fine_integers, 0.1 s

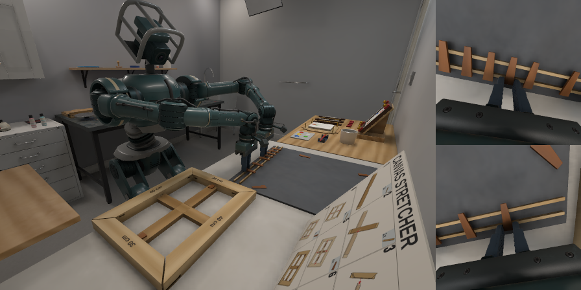R 477 93 29, 0 0 -100, 0 -100 0, 18. L 475 281 29, 1 0 -100, 0 -100 0, 18. Base. Camera 836 -606 422, -55 76 -35, 81 59 0
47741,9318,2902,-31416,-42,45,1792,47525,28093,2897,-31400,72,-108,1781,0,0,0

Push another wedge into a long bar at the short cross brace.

47763,9194,2702,-31437,-25,83,5,47525,28148,2804,-31366,48,-78,0,3,-4,1
